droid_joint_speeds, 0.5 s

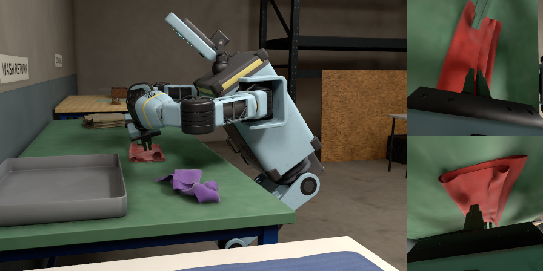R joints 122 42 -89 114 99 -60 -20, 473 -61 37, 0 53 -85, -100 1 1, 0. L joints 120 44 -87 112 -69 62 -24, 452 66 41, -16 -59 -79, -98 -1 20, 7. Torso joints 287. Base. Camera 581 1567 339, -22 -96 -17, -97 22 1

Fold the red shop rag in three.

[0.06, 0.03, -0.04, 0.07, -0.04, -0.13, 0.06, 1.00, 0.14, -0.19, -0.12, 0.08, -0.41, 0.02, 0.29, 1.00, -0.001, 0.000, 0.000, 0.000]
